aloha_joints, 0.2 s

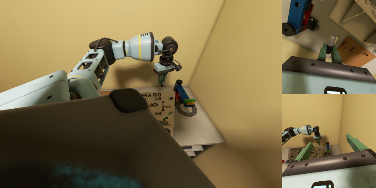R joints 86 34 -22 137 -111 69 22, 380 -63 1370, 52 85 -7, 84 -50 20, 110. L joints 116 65 -95 96 -88 94 -68, 483 412 1052, 1 4 -100, -99 16 0, 17. Torso joints 476. Base. Head 57 43. Camera 110 70 1402, 39 61 -69, 84 -54 0
[2.030, 1.127, -1.657, 1.681, -1.531, 1.636, -1.180, 0.15, 1.507, 0.585, -0.391, 2.400, -1.936, 1.204, 0.384, 1.00, 0.476, 0.000, 0.000, 0.000, 1.002, 0.756]

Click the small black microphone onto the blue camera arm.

[2.005, 0.952, -1.640, 1.523, -1.535, 1.626, -1.309, 0.01, 1.508, 0.585, -0.390, 2.400, -1.935, 1.203, 0.384, 1.00, 0.476, 0.000, 0.000, 0.000, 1.000, 0.755]
